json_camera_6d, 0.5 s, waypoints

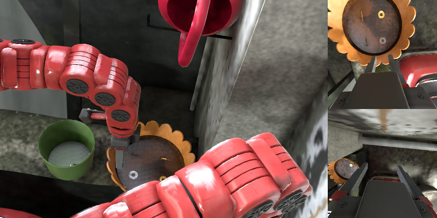R 130 230 752, -9 58 81, -12 80 -58, 80. L -107 119 1042, -11 59 80, -8 80 -59, 32. Camera 1271, 9 -58 -81
{"right": {"position": [0.130, 0.230, 0.752], "rotation": [0.989, 0.149, 0.003, -0.119, 0.803, -0.585], "gripper": 0.080}, "left": {"position": [-0.107, 0.119, 1.042], "rotation": [0.991, 0.129, 0.036, -0.082, 0.800, -0.594], "gripper": 0.032}}

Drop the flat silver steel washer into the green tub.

{"right": {"position": [0.130, 0.229, 0.752], "rotation": [0.989, 0.149, 0.003, -0.119, 0.803, -0.584], "gripper": 0.080}, "left": {"position": [-0.078, 0.163, 1.090], "rotation": [0.992, 0.120, 0.026, -0.083, 0.807, -0.585], "gripper": 0.032}}
